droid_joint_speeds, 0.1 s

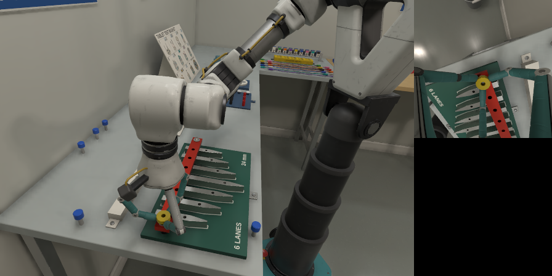R joints 42 6 -62 94 41 -108 146, 509 68 29, 0 0 -100, 20 -98 0, 25, tips 0 -18 167, 16 9 167, -17 9 167. Torso joints 472. Base. Camera 552 404 473, -30 -79 -54, -95 31 7

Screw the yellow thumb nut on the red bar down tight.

[0.03, 0.06, -0.05, 0.04, 0.08, 0.04, -0.30, 0.86, 0.000, -0.020, 0.010, 0.029, 0.010, 0.010, -0.012, 0.011, 0.010, 0.000, 0.000, 0.000, 0.00]
